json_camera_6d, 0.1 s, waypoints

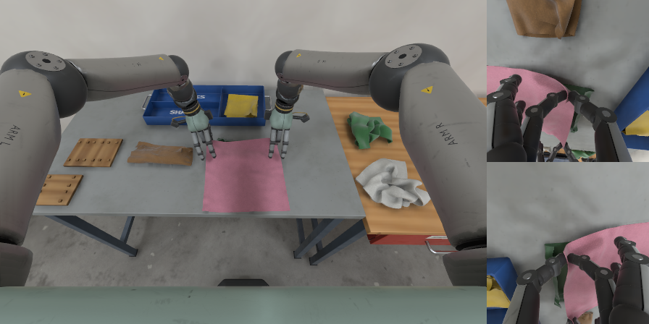R 120 -87 798, -8 62 78, 2 79 -62, 0, tips 0 -10 144, 23 78 145, 0 6 145, -23 78 145. L -130 -84 801, 26 59 76, 0 -79 61, 0, tips 0 9 145, 23 -78 145, 0 -7 148, -23 -77 145. Base. Head 0 54. Camera 661, 0 -58 -82
{"right": {"position": [0.120, -0.087, 0.798], "rotation": [0.997, 0.038, 0.073, 0.015, 0.785, -0.619], "gripper": 0.000, "thumb": [0.000, -0.010, 0.144], "index": [0.023, 0.078, 0.145], "middle": [0.000, 0.006, 0.145], "ring": [-0.023, 0.078, 0.145]}, "left": {"position": [-0.130, -0.084, 0.801], "rotation": [-0.965, 0.157, 0.208, 0.004, -0.790, 0.614], "gripper": 0.000, "thumb": [0.000, 0.009, 0.145], "index": [0.023, -0.078, 0.145], "middle": [0.000, -0.007, 0.148], "ring": [-0.023, -0.077, 0.145]}, "base": [0.000, 0.000, 0.000], "head": [-0.001, 0.948]}

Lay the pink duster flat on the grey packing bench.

{"right": {"position": [0.120, -0.086, 0.804], "rotation": [0.997, 0.036, 0.074, 0.017, 0.787, -0.617], "gripper": 0.000, "thumb": [0.000, 0.003, 0.138], "index": [0.023, 0.079, 0.144], "middle": [0.000, -0.012, 0.135], "ring": [-0.023, 0.079, 0.145]}, "left": {"position": [-0.130, -0.082, 0.809], "rotation": [-0.965, 0.159, 0.207, 0.000, -0.793, 0.609], "gripper": 0.000, "thumb": [0.000, -0.008, 0.137], "index": [0.023, -0.079, 0.145], "middle": [0.000, 0.019, 0.133], "ring": [-0.023, -0.078, 0.145]}, "base": [-0.001, 0.000, 0.000], "head": [-0.003, 0.949]}
